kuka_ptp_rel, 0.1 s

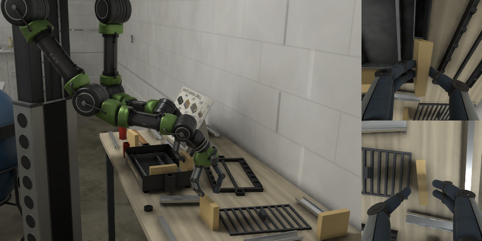R joints -21 30 53 15 -43 134, 691 8 120, 21 -15 -97, -58 -81 0, 43, tips 0 -31 145, 12 30 147, -12 29 147. L joints -10 -10 105 -43 -72 -114, 453 248 117, 8 11 -99, 62 77 14, 17, tips 0 16 144, 12 -17 145, -12 -17 145. Torso joints 794. Base. Camera 1299 -1154 728, -51 82 -26, 84 54 2

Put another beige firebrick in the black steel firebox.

R: PTP_REL {A1 0.18, A2 0.81, A3 -2.76, A4 0.87, A5 1.81, A6 -1.17}
R: GRIP(31.3)
L: PTP_REL {A1 -0.81, A2 -0.24, A3 -1.18, A4 -1.62, A5 0.84, A6 2.01}
L: GRIP(1.2)
